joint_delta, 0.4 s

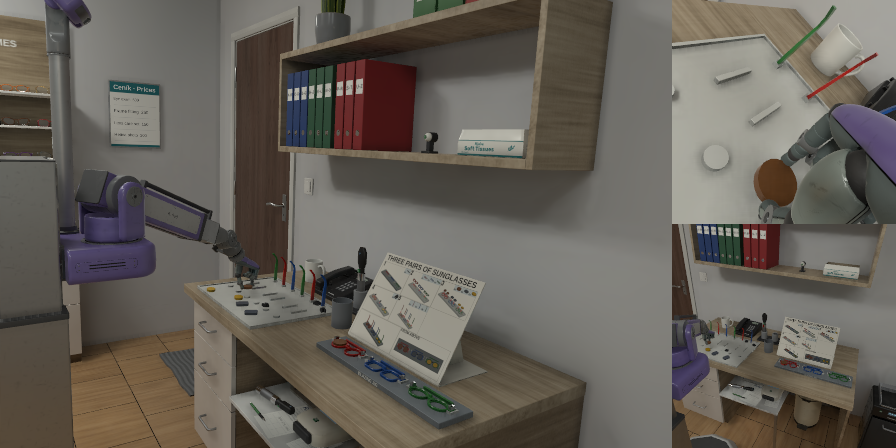R joints -28 68 67 -15 -33 25, 601 285 50, 0 1 -100, 97 24 0, 13, tips 15 28 122, 15 80 123, 7 32 71, -8 28 65, -17 31 57. Torso joints 706. Base. Camera -260 -1534 618, 57 81 -15, 82 -57 4

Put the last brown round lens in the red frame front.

R620490476599528343487t501507498i501492500m500500500r500501498l501499501 B500500500
